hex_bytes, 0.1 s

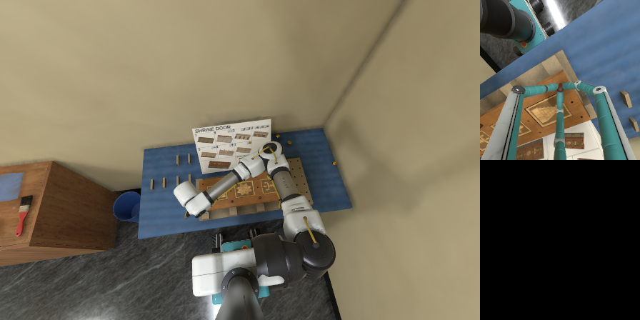R -191 1061 249, 6 99 8, -62 -3 79, 9, tips 0 -11 199, 10 6 199, -9 5 199. Base. Camera 1155, 0 90 43, 100 0 0

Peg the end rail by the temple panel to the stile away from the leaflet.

805800831800800800FFF800800800800800800800800800800800800
